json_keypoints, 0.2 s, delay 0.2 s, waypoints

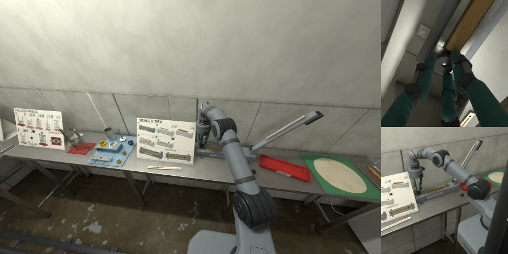R 678 180 95, -1 0 -100, -30 -95 0, 29. Camera 25 180 775, 77 10 -63, 13 -99 0
{"arm": {"points": [678.5, 179.6, 214.7, 685.1, 203.3, 94.7, 670.6, 157.0, 94.6]}}

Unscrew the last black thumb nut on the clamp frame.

{"arm": {"points": [678.4, 178.6, 212.7, 692.8, 203.0, 92.9, 663.0, 157.1, 92.5]}}
